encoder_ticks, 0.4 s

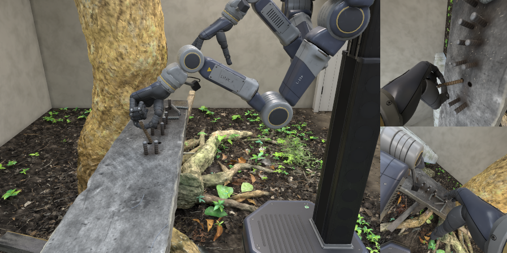R joints -84 64 44 98 -66 -97 6, 420 84 1034, 0 0 -100, 100 0 0, 96, tips 15 -12 123, 21 106 124, 4 106 125, -13 107 122, -28 104 102. L joints -3 34 12 86 -8 -74 -54, 615 299 889, 21 54 -81, -87 48 9, 0, tips 17 -35 106, 19 -55 108, 7 -45 65, -10 -42 58, -22 -40 53. Torso joints 552. Camera 447 1065 1234, 4 -92 -40, -100 -4 -1
1096,2771,2552,3163,1294,939,2122,96,15,-12,123,21,106,124,4,106,125,-13,107,122,-28,104,102,2017,2434,2185,3032,1953,1203,1438,0,17,-35,106,19,-55,108,7,-45,65,-10,-42,58,-22,-40,53,552

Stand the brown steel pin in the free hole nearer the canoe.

1096,2771,2552,3164,1294,939,2122,96,15,-12,123,21,106,124,4,106,125,-13,107,122,-28,104,102,2021,2436,2186,3020,1955,1214,1435,0,18,-37,105,20,-52,106,7,-45,65,-10,-42,58,-21,-40,53,552
